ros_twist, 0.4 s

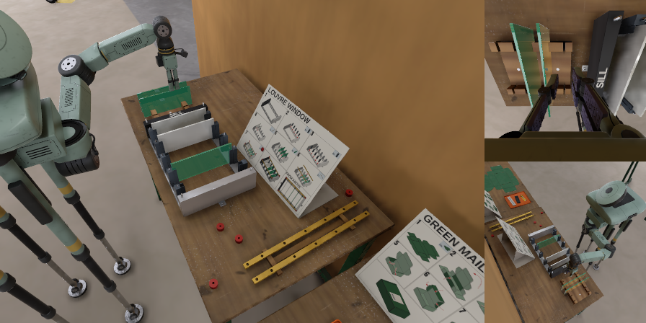R 652 300 171, -1 -1 -100, -1 -100 1, 24. Base. Camera 390 -849 871, 32 61 -72, 88 -47 0

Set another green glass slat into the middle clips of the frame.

twist: {linear: {x: 0.009, y: 0.107, z: -0.043}, angular: {x: 0.00, y: 0.00, z: 0.00}}
gripper: {position: 0.024}
cmd_vel: {linear: {x: 0.000, y: 0.000}, angular: {z: 0.000}}
